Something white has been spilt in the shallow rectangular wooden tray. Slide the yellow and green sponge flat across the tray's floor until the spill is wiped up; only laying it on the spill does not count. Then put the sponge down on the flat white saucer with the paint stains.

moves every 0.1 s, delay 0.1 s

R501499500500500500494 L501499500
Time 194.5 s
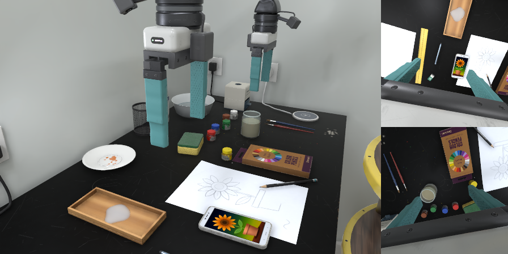C523 R551557468500600500455500411110e615438433 L496544357500600500545500589110e570436328

R500500499499501500500 L501500506501502500500
R499501497498503500482 L501502517502506501496
R498501495496506500500 L501504530504510502500
R497501493495508500484 L501507541505514503500
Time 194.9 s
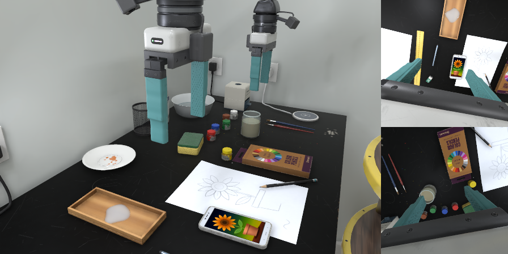C523 R550557467500600497451497413092e614439434 L496545365499600503553498585106e569437330

R497501491494510500500 L501509547506516503500
R496502490493511500486 L501510549506517503495
R495502490492511500500 L501511549507517503500
R495502490492511500485 L501512549507517503497
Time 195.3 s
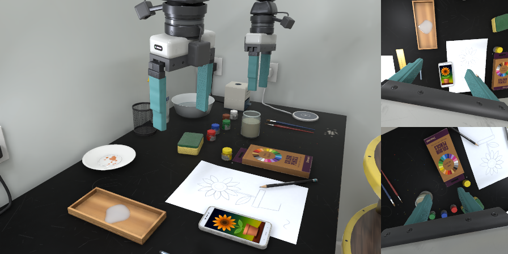C523 R548558463499599486437489423062e612441436 L496550386497599513573494568101e563440335

R495502490492511500500 L501513548507517503500
R495502490492511500486 L501514548507517503500
R495502491493511500500 L501515547507517504500
R495501491493511499485 L501515547507517504495
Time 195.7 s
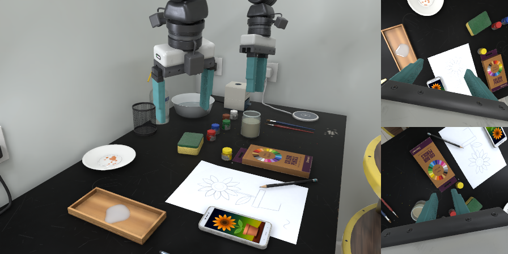C523 R545559459496597475425481436033e611443439 L495557408497597523588492546098e556447341

R495501490492511499500 L502516547507517503500
R494502490492512500489 L501517547507517503497
R494502490493512500500 L501519546507517503500
R495501490493511500495 L502519545507517503500
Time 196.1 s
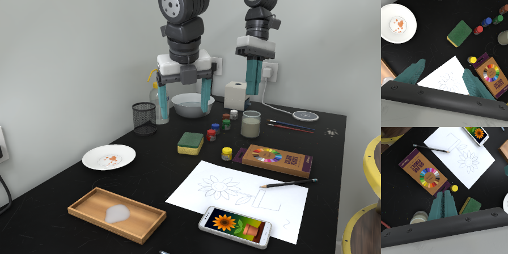C523 R543560455493594466416476451004e610445441 L496563427500595532597492524090e549455346

R495501491492511500500 L502520544507517503500
R494501491492511500500 L502522544507517504495
R494501491493510500500 L503524542507516504500
R496501492494510500500 L503524539506516503500
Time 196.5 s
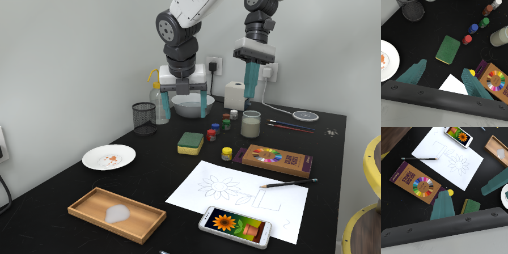C523 R540561451487590457409472469000e610446443 L496573447505591540600496497085e540469354

R497501493495508500500 L503522531505513502500
R497500494496505500500 L503519521505510502500
R499500496497503500500 L502512511503506502500
L501504503501502501500
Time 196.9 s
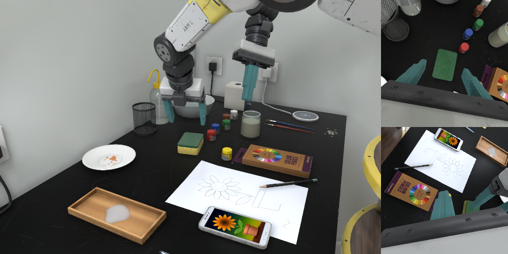C523 R538562449482586453406470481000e609447445 L497583459511589545598500478085e535484361

R501499499
hold
hold
hold
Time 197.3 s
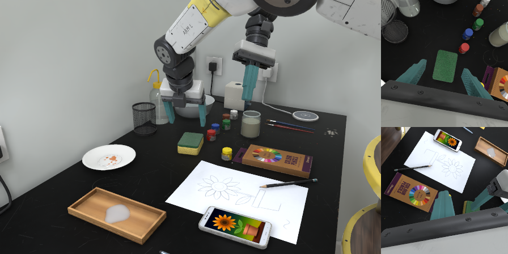C523 R538562448482586452406470482000e610448445 L497583460511588545597500477085e534485362

hold
R501499498 L502498498
hold
hold
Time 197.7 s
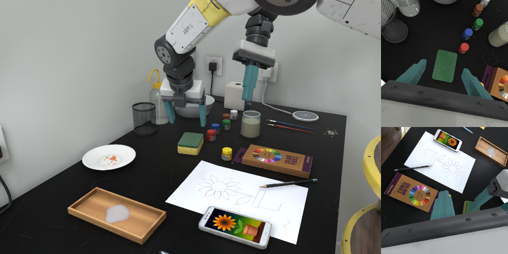C523 R538562448482586452406470482000e610448445 L497583459511588545597500477085e534485361

L500500499500500500497
L501506500
L503514501
L505521501
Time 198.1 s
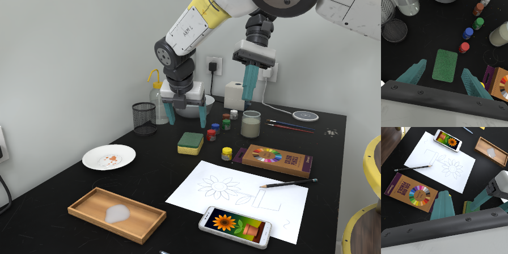C523 R538562448482586452406470482000e610447445 L498586460511588545597500477085e534487362

L505525500
L504526504501500500496
L504524509501500500487
L503519510
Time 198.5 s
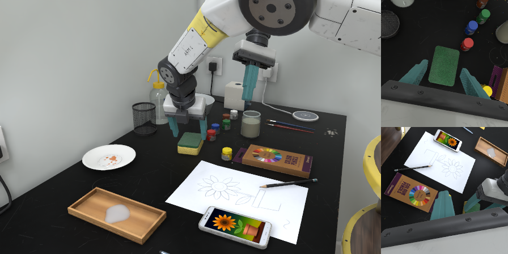C523 R538562448482586452406470482000e610447445 L499596461511588546597500477070e533492364

L502514507
L501507502
L501501500
hold
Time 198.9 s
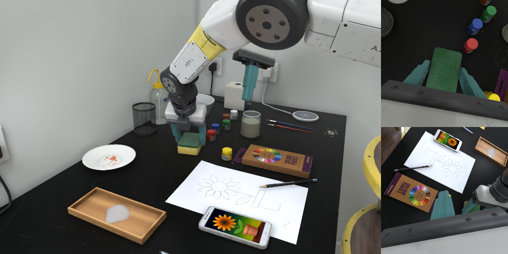C523 R538562448482586452406470482000e610447445 L500602464511588546597500477069e533497367

hold
L501499499500500500497
hold
hold
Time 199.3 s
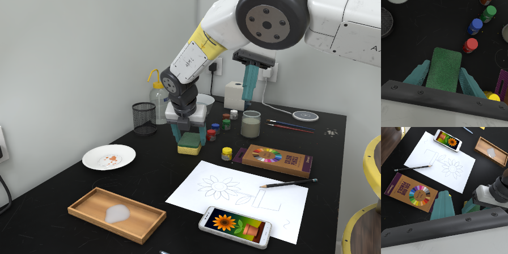C523 R538562448482586452406470482000e610447445 L500602464511588546597500477069e533497367

L501499499500500500496
L501499499500500500497
hold
L500499499500500500497
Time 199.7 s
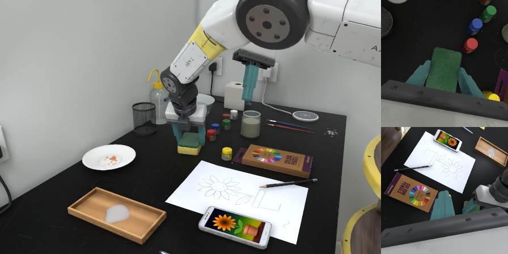C523 R538562448482586452406470482000e610447445 L500602464511588546597500477063e533497367

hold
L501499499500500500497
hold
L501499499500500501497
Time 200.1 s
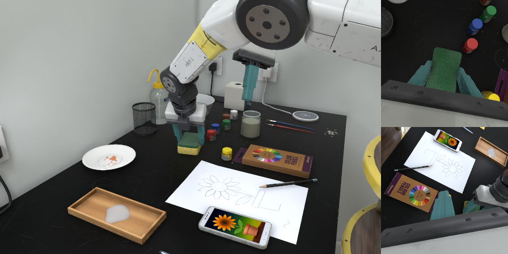C523 R538562448482586452406470482000e610447445 L500602464511588546597500477059e533497367

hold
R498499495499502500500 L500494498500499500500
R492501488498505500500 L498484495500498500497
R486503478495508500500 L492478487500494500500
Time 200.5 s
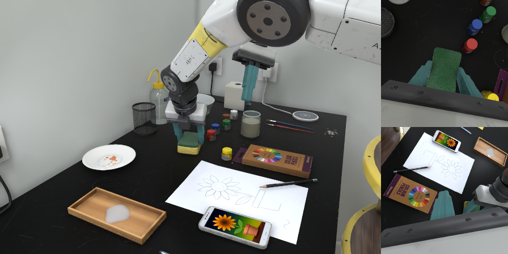C523 R537562447481585452406470484000e610447445 L500600464510588546598500478056e533496367

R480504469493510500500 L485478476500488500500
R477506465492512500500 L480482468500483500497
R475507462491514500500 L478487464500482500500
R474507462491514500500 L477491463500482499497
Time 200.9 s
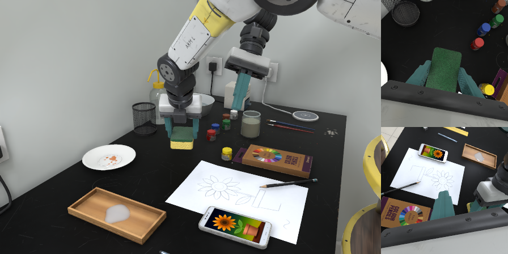C523 R526565431472579446405470507000e605450444 L491591451499588547600501501064e534482358

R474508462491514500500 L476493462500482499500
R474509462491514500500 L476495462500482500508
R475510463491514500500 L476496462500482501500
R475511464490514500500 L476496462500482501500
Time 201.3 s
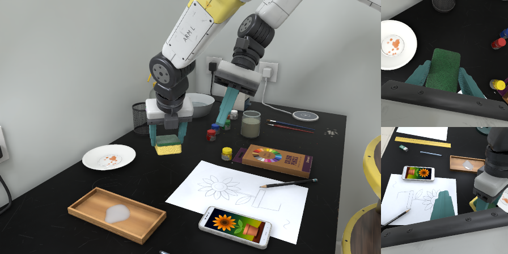C523 R516568417462573443408473527000e601453443 L482589436488588546597500526065e535476352

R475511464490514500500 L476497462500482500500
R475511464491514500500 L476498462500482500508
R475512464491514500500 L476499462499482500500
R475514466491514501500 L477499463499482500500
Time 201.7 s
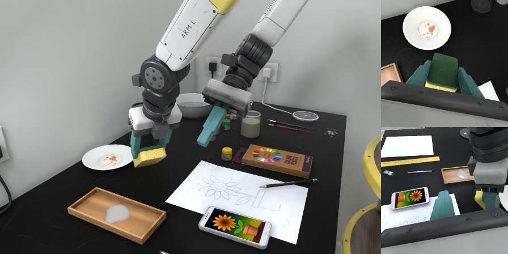C523 R504574400451565442416480550000e595460446 L471588419476588541586500551063e537471347

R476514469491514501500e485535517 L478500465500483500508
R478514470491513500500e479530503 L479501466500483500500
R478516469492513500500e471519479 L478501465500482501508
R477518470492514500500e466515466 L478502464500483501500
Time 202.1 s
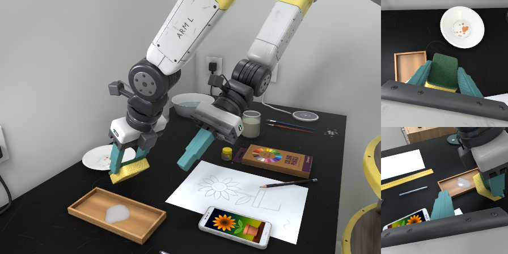C523 R494581386440557444427489568000e587473450 L460589403466588533569500573059e538469346

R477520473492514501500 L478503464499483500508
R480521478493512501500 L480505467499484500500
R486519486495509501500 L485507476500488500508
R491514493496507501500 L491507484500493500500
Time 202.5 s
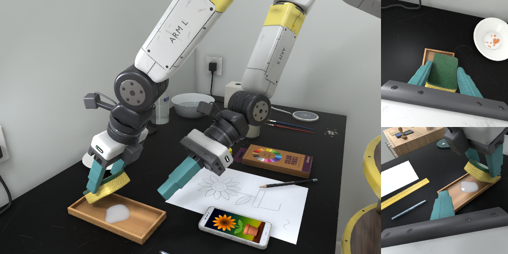C523 R484590375430551450441498581000e574480436 L451591388459588523549500587057e538469347

R496506497 L497504492500497501508
R500500500500501500500 L500500499500499501500
L501498501500500500508
hold
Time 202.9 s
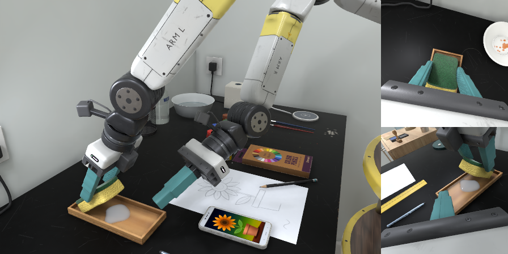C523 R483593374428550452445500584000e570484432 L449593386458588521545500589056e537471348

L501499500500500500508
R501499500
L501499500500500500508
L501499501
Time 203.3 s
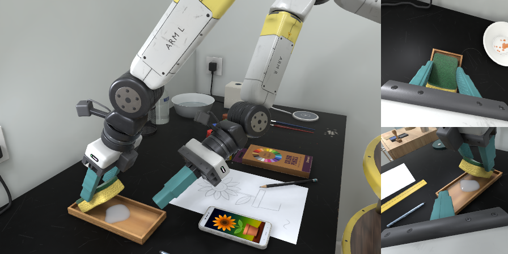C523 R483593374428550453445500584000e570484432 L449593386458588521545500589055e537471347

hold
L502499501
hold
hold
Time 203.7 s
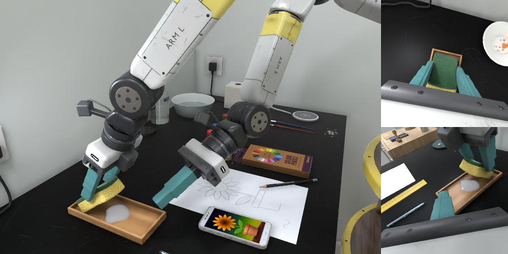C523 R483593374428550453445500584000e570484432 L449593386458588521545500589055e537471348

R501505501 L504502498
R501511501 L508506496
R501514500 L509509495
R501514499 L508509496
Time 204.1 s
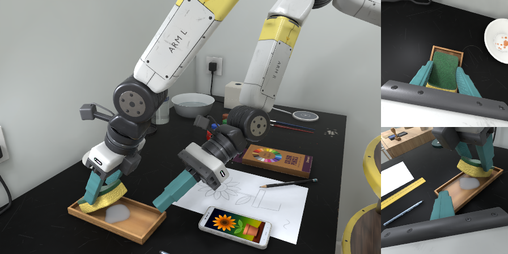C523 R483597374428550453445500584000e569487432 L451595384458588522545500589055e537471347

R501511500 L507509497
R501508501 L505509497
L505509497
R502502500 L507509497
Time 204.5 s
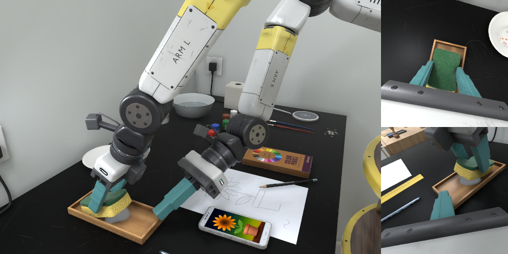C523 R482600374427550452445500584000e568490432 L453599383458588522545500589055e536472346

L510506494
L514502492
L520501489
L523501488
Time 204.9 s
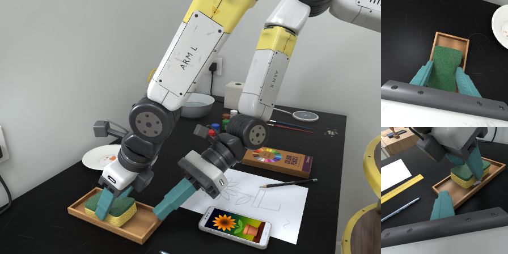C523 R482600374427549452445500584000e568490432 L459601380458588522545500589055e537470344

L520500491
L514500496
L505500502
L497500508
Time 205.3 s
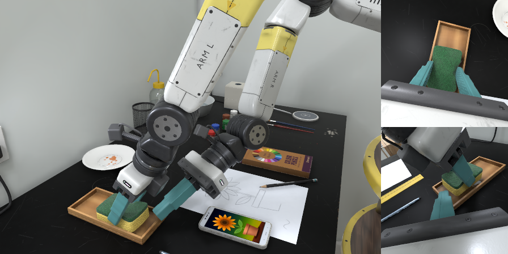C523 R482600374427549452445500584000e568490432 L464601378458588522545500589055e538468342

L489500514
L483500518
L479500517
L478500514
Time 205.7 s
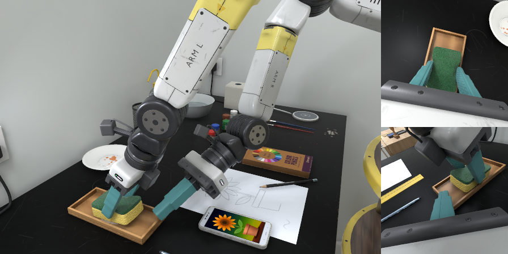C523 R482600374427549452445500584000e568490432 L459601383458588521545500589055e537470346

L478500510
L481500506
L489500503
hold
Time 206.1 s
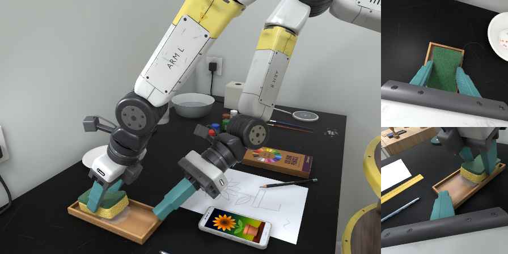C523 R482600374427549452445500584000e568490432 L450601387458588522545499589055e535476349

hold
hold
R503496501 L500489500
R506490503 L500477502
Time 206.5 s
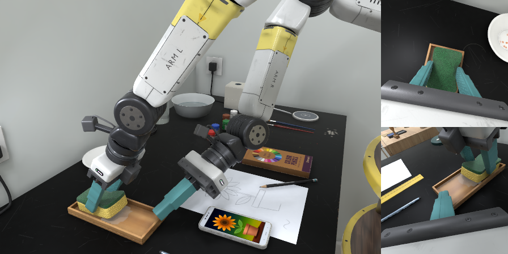C523 R482600374427550452445500584000e568490432 L450601387458588522545499589055e535476349

R512482507 L499468510500500500508
R518479512500500500527 L497466521
R523480517 L495474535
R527482520500500500540e519482520 L493485546499500501508
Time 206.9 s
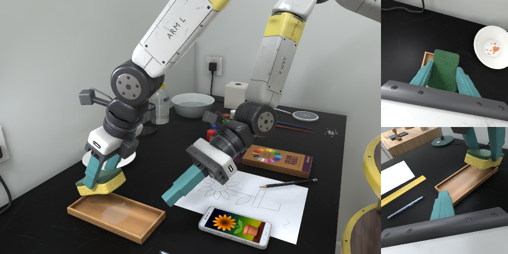C523 R490592379427550453445500584001e574481436 L448587396459588522545499589054e540471355

R530484521500500500540 L492491551
R530486521500500500540 L493494551500500501508
R527488518500500500537 L493496550
R523490516500500500519 L492497550
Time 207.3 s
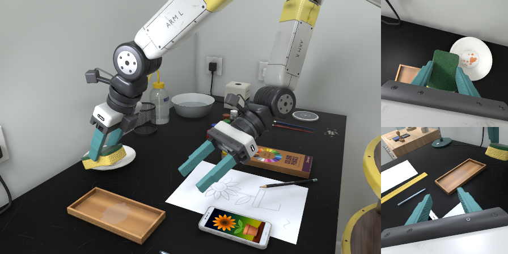C523 R501587387427550453446500584071e580474442 L444585416458588521545500589053e541477367

R518493512 L492500548500501500508
R512495508 L493503545
R507498504 L495506534
L498507522501500501500
